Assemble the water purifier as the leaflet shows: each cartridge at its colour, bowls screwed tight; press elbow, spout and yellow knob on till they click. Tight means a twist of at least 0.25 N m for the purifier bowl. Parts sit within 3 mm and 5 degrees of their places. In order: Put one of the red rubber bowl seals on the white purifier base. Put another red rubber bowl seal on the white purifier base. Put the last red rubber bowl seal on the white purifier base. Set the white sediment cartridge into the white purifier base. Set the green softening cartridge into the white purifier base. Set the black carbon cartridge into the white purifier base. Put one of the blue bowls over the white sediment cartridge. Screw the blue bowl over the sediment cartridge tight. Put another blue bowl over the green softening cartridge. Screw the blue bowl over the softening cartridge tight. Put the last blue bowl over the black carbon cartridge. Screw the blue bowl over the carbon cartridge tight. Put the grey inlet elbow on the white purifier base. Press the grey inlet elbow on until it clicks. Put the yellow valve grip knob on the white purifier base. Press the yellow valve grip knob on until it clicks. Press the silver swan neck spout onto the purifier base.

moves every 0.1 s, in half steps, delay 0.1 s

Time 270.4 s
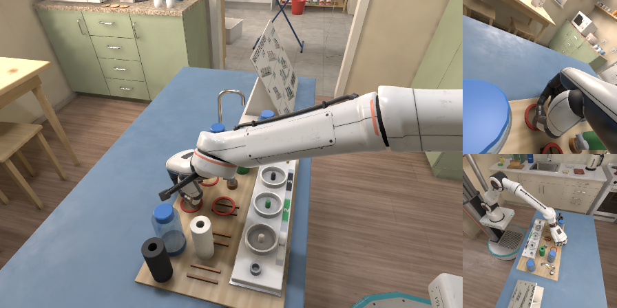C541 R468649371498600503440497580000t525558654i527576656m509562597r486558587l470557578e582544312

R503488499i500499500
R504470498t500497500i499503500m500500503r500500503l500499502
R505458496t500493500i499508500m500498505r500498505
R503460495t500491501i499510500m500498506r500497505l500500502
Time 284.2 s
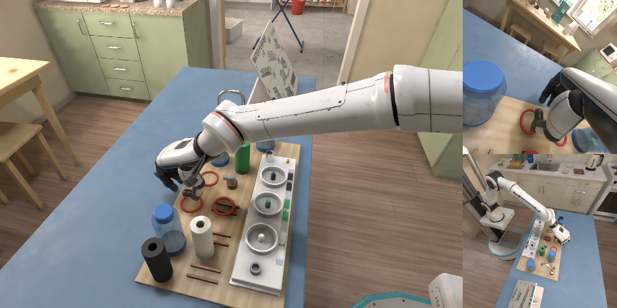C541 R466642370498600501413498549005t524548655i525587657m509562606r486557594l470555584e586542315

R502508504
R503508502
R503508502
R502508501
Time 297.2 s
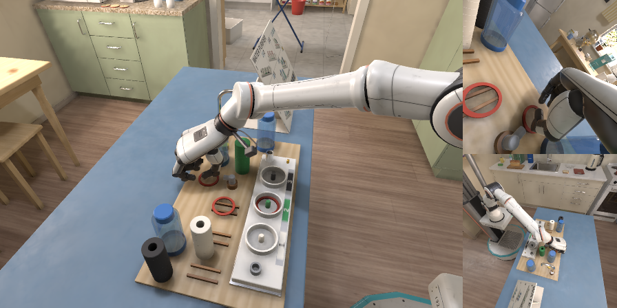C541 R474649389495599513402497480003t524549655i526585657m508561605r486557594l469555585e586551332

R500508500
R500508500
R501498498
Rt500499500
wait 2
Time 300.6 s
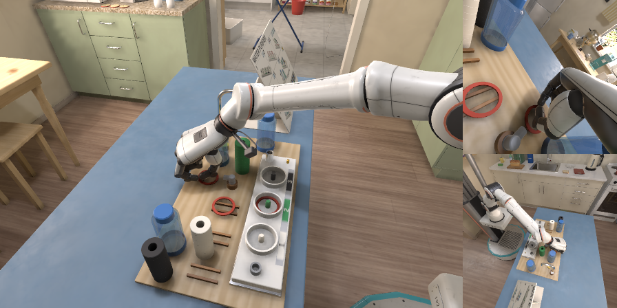C541 R475647390495599513402497480000t524555655i526577656m509564589r485561580l469560572e587549331

R534422492500496509500
R551420487497494514500
R561438482495494518500
R568462474493494517500
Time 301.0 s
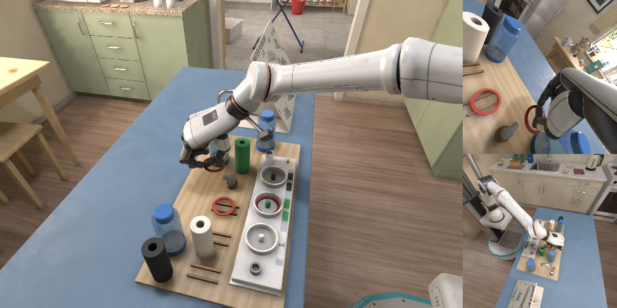C541 R483631387485598512403488478000t524555655i526577656m509564589r485561579l469560572e599538326

R571488469494492515500
R576500467494492515500
R586506475493492517500
R596508488493492517500
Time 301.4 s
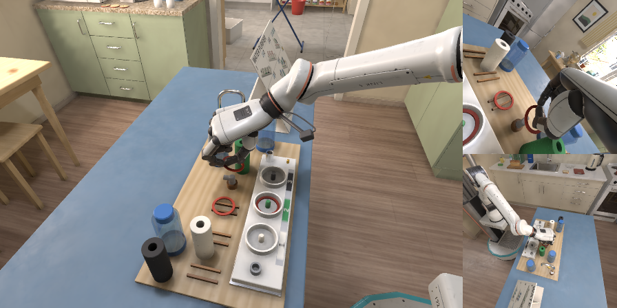C541 R498628381472596508407475473000t524555655i526577656m509564589r485561579l469560572e611530320

R597508503491492516500
R585506512491492511500
R568510514494494506500
R548514509496498502500
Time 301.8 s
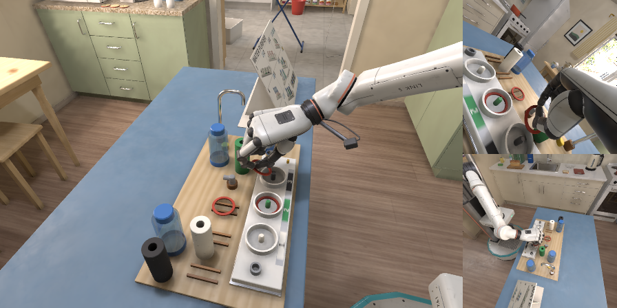C541 R516629381460592503412463470000t524555655i526577656m509564589r485561579l469560572e619527320

R529516505
R512514502
R503510499
R500504500499498497500
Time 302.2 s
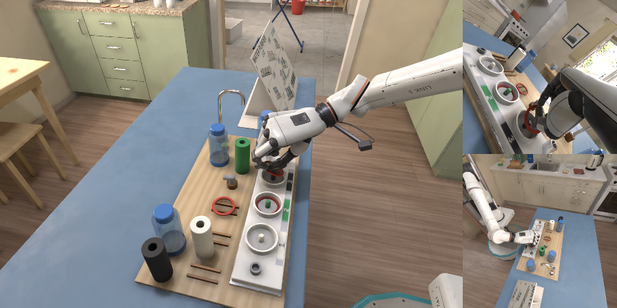C541 R521632382459591502413461470000t524555655i526577656m509564589r485561579l469560572e620528322

hold
hold
hold
R501500498
R502504497
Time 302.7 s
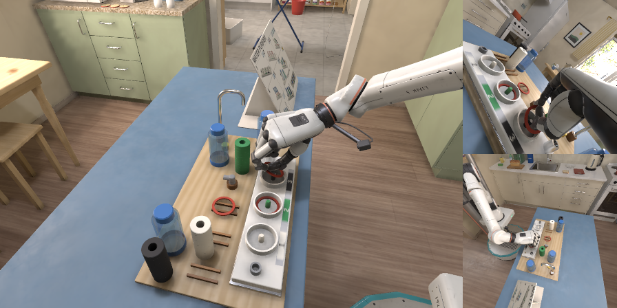C541 R521632382460592501413462470000t524555655i526577656m509564589r485561579l469560572e619528322

R502508497
R503508499
R503508499
R503508499
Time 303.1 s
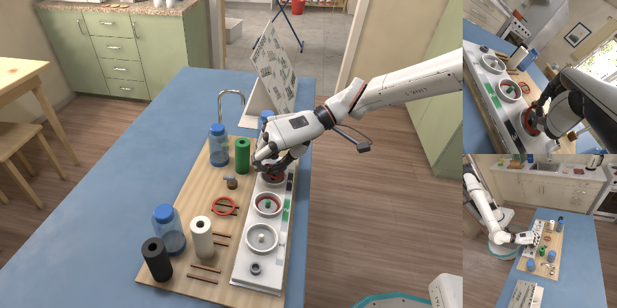C541 R522634382460592501413462470000t524555655i526577656m509564589r485561579l469560572e619528323

R503508499
R504506500
R504506500
R503508499
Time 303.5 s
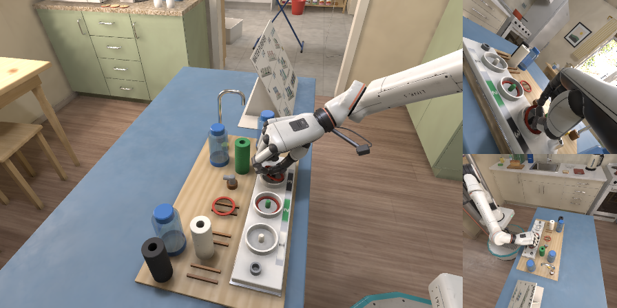C541 R522636382460592501413462470000t524555655i526577656m509564589r485561579l469560572e619529324

R501498498
R503494499
hold
hold
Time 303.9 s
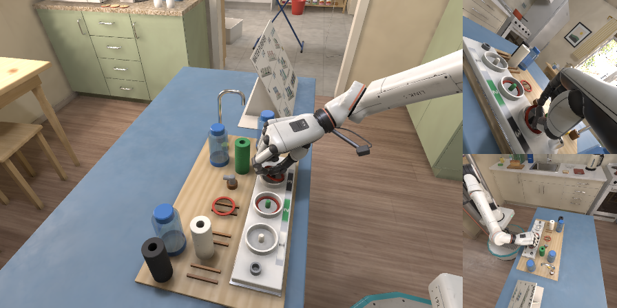C541 R522636382460592501413462470000t524556655i526577656m509564589r485561579l469560572e619529324

hold
hold
R504496500t501505497i501495498
Rt500502499i500498499
R506496501t500499500i500501500
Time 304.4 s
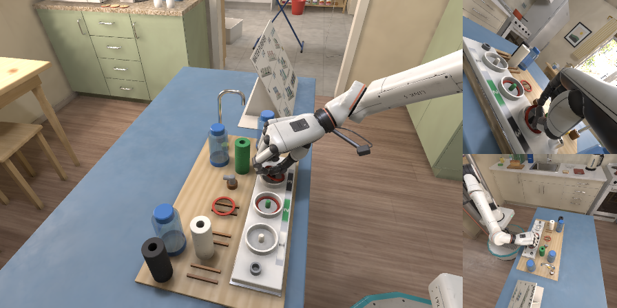C541 R522636382460592501413462470000t524556655i526577656m509564589r485561579l469560572e619529324

R506496501t500498500
R506486501t500497500i500502499
R503474499t500497500i500502499
R501458498t500495500i499505500m500499502r500499501l500499501
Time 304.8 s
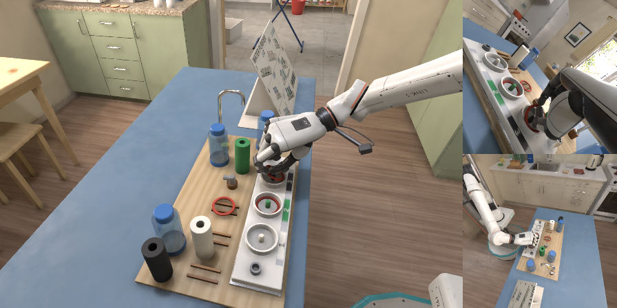C541 R523634383460592501413462470000t524553654i526580656m509564589r485561579l469560572e620528322

R501452498m500499507r501497504l501498505
R501466498m500499508r500498504l500498504
Ri500501500m500499506r500498509l501498507
Rt501499500m500500503l501499505
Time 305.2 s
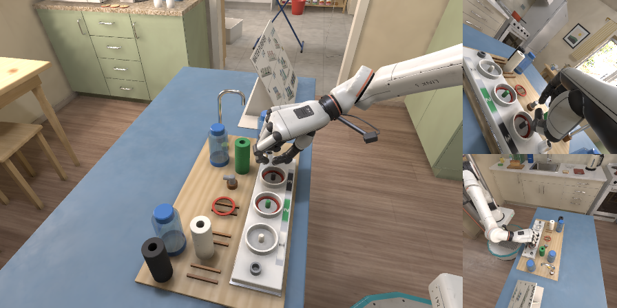C541 R523626382460592501413462470003t524549654i525585656m509563597r486559584l469557576e622526319

Rm500500503r500499504l500501504
R501496498m500500503r500500503l501500502
R499486497m500500503r500500503l501500502
R494476494m499500503r500500503
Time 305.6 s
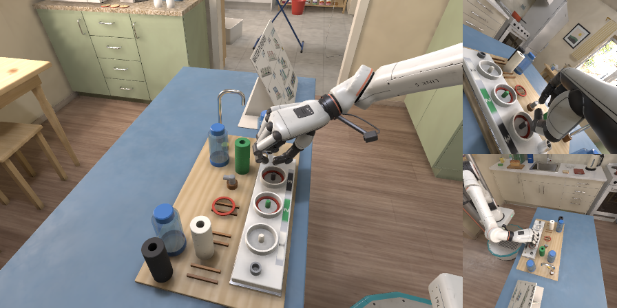C541 R523626382460592501413462470004t525548654i525585656m509562601r486557591l469557582e622526319

R477484484499498497500m499500503r500500502l500499502
R456502473498494492500m500500503
R433518460496486479500m500500503
R416526450495480472500l501500501
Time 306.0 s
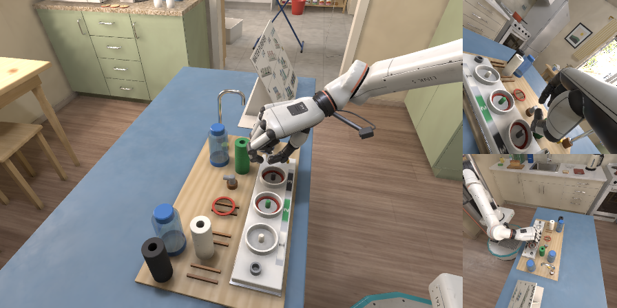C541 R516625378465594498412466467004t525548654i525585656m509562604r486557593l469556584e617528320

R411534447501476470500
R412538445505474471500
R417536448508476474500
R425536453509480480500
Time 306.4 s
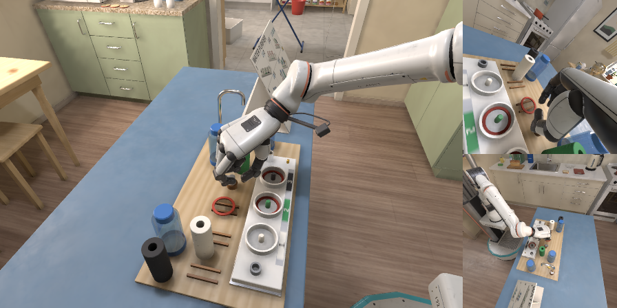C541 R498633367489599495414488450004t525548654i525585656m509562605r486557594l470556585e599537325

R448532466506488490500
R468528475504494498500
R486520488
R498512496
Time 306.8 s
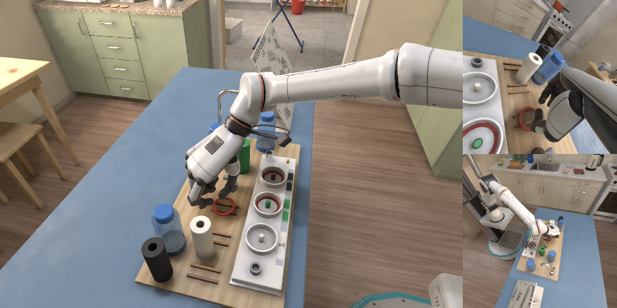C541 R488641360499600498418498443004t525548654i525585656m509562605r486557594l470556585e591543326

R502504501
hold
hold
hold
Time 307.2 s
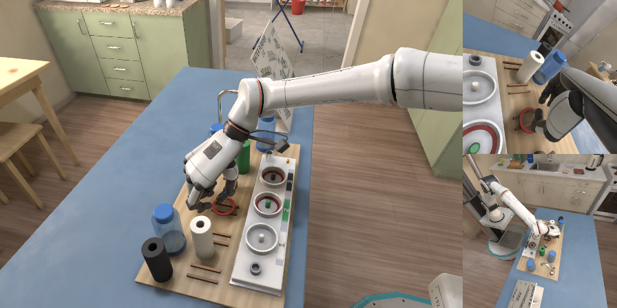C541 R488642360497600498418497443004t525548654i525585656m509562605r486557594l470556585e591543326

R501502498
R501508498
R501510498
R501510498
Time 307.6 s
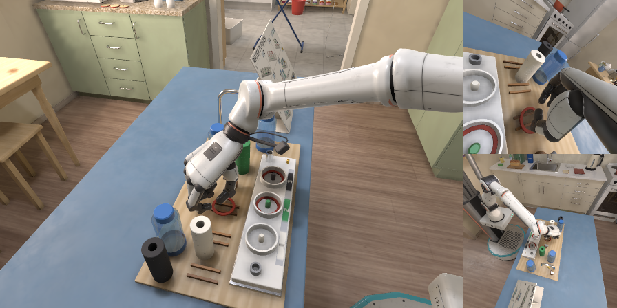C541 R488643360497600498418497443004t525548654i525585656m509562605r486557594l470556585e591543326

R501510498
R503510499
R503510499
R503508499
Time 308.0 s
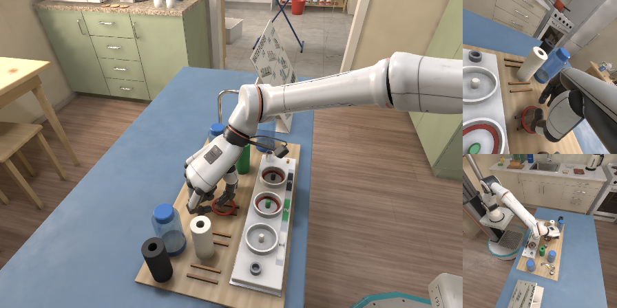C541 R488646360497600498418497443004t525548654i525585656m509562605r486557594l470556585e590544326

R501508498
R501508498
R501510498
R502508501
